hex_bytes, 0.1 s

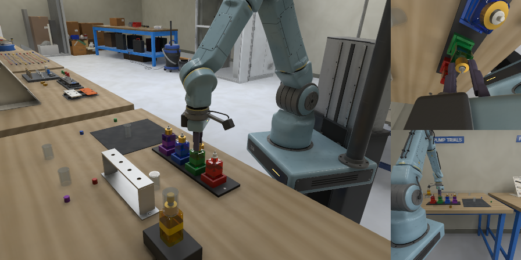R 10 352 705, 0 100 1, 26 -1 97, 22. Base. Camera 448, 1 40 92, 100 -2 0

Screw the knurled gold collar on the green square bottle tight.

8208027FC8087FBAD1D40800800800
